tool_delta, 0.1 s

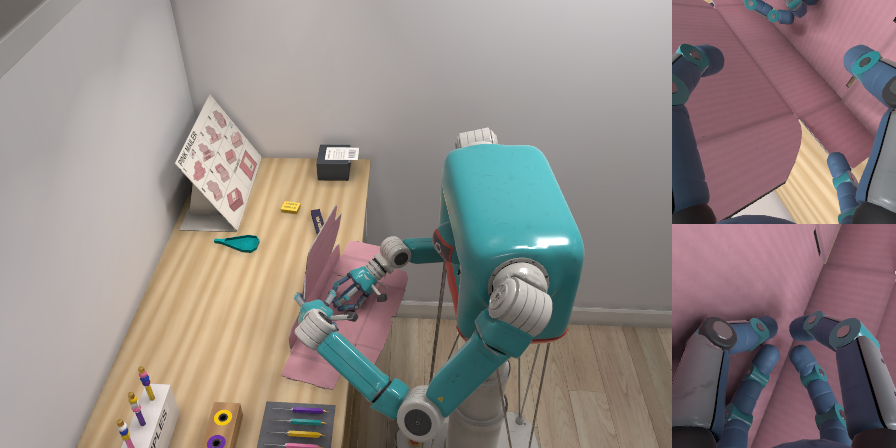R -63 1323 1245, -77 50 -39, -63 -62 46, 17, tips 0 -15 124, 14 0 123, 0 15 124, -14 0 123. L -111 1222 1127, -5 59 81, 73 58 -37, 97, tips 0 56 123, 56 0 123, 0 -54 123, -59 0 123. Base. Camera 2196, -3 64 77, 100 5 0

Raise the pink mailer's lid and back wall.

R493493506501500501501t500499500i501500500m500500500r480500505 L472476483501500482503t500500500i500500500m500497500r502500500 B500500500
